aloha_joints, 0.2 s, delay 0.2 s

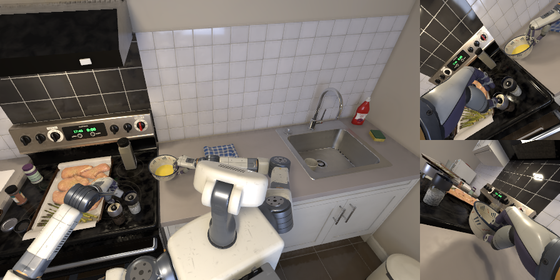R joints 66 45 -77 107 44 -20 30, 601 -26 1016, 39 46 -80, 52 61 60, 0, tips 16 36 124, 21 50 126, 3 49 125, -12 54 121, -27 63 109. L joints 88 82 -62 131 82 -69 33, 461 275 1153, 17 -6 -98, -93 33 -18, 24, tips 15 -28 124, 24 -66 125, 6 -67 125, -10 -40 67, -22 -39 60. Torso joints 709. Base. Camera -218 159 1878, 71 -34 -62, -45 -89 -2
[1.527, 1.430, -1.085, 2.285, 1.435, -1.199, 0.567, 0.25, 0.015, -0.028, 0.124, 0.024, -0.066, 0.125, 0.006, -0.067, 0.125, -0.010, -0.040, 0.067, -0.022, -0.039, 0.060, 1.150, 0.794, -1.336, 1.865, 0.774, -0.342, 0.521, 0.00, 0.016, 0.036, 0.124, 0.021, 0.050, 0.126, 0.003, 0.049, 0.125, -0.012, 0.054, 0.121, -0.027, 0.063, 0.109, 0.709, 0.000, 0.000, 0.000]

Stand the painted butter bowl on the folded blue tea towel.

[1.529, 1.430, -1.084, 2.286, 1.436, -1.201, 0.568, 0.25, 0.015, -0.027, 0.124, 0.024, -0.066, 0.125, 0.006, -0.067, 0.125, -0.010, -0.040, 0.067, -0.021, -0.039, 0.060, 1.097, 1.053, -1.290, 2.019, 0.804, -0.322, 0.528, 0.00, 0.021, 0.074, 0.103, 0.019, 0.031, 0.116, 0.004, 0.041, 0.121, -0.012, 0.052, 0.120, -0.028, 0.062, 0.109, 0.709, 0.000, 0.000, 0.000]
